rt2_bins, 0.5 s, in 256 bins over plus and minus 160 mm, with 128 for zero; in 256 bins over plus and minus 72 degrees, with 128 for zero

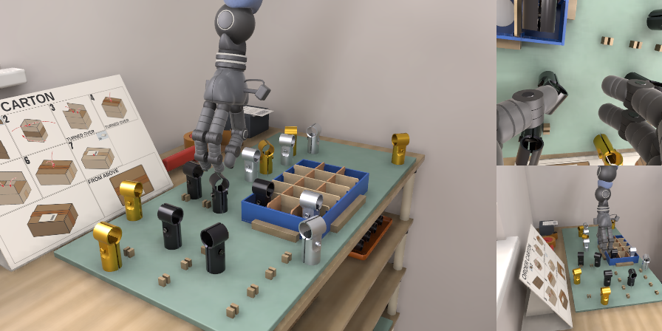R 344 -851 142, 23 4 -97, 95 19 23, 41, tips 0 -33 177, 15 31 179, -15 31 179. Base. Camera 949 -264 470, -70 -60 -38, -65 76 -1

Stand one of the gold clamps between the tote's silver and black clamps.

0 188 46 123 128 127 140 186 128 128 128 128 128 128 128 128 128 128 128 128
